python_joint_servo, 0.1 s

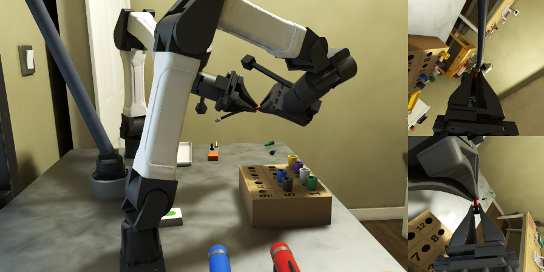R joints 17 16 95 47 32 57, 368 -37 193, -6 87 -50, 51 45 73, 13. L joints 68 5 112 7 142 -35, 350 -11 188, 92 -17 -35, 39 37 84, 11. Camera 65 -876 340, 18 95 -24, 98 -19 -3
right.servo_j([0.290, 0.282, 1.658, 0.828, 0.561, 0.996])
right.gripper.move(0.013)
left.servo_j([1.181, 0.091, 1.962, 0.127, 2.480, -0.619])
left.gripper.move(0.011)

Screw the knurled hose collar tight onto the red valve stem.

right.servo_j([0.290, 0.282, 1.658, 0.828, 0.560, 0.996])
right.gripper.move(0.002)
left.servo_j([1.235, 0.202, 2.118, -0.440, 2.722, -1.039])
left.gripper.move(0.008)
